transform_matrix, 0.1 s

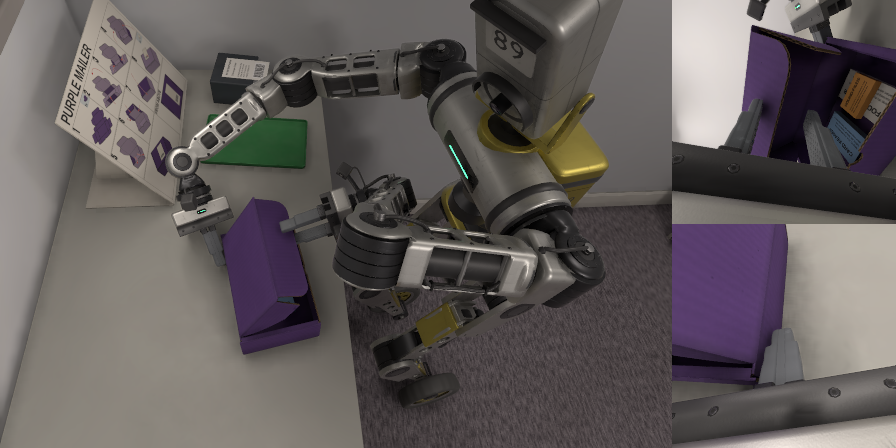R 535 -64 39, -16 77 -62, 98 21 0, 0. L 395 -22 161, 97 0 -26, -26 -1 -97, 45. Base. Camera 495 419 892, -21 -50 -84, -96 27 8
right matrix: -0.131 0.978 -0.163 0.535 0.602 0.209 0.770 -0.064 0.787 0.003 -0.616 0.039; gripper: 0.000
left matrix: 0.000 -0.262 0.965 0.395 -1.000 -0.006 -0.001 -0.022 0.006 -0.965 -0.262 0.161; gripper: 0.045
base: 0.000 0.000 0.000

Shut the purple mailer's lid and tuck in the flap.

right matrix: -0.131 0.978 -0.163 0.536 0.602 0.209 0.770 -0.064 0.787 0.003 -0.616 0.039
left matrix: 0.001 -0.385 0.923 0.392 -1.000 0.002 0.001 -0.022 -0.002 -0.923 -0.385 0.189
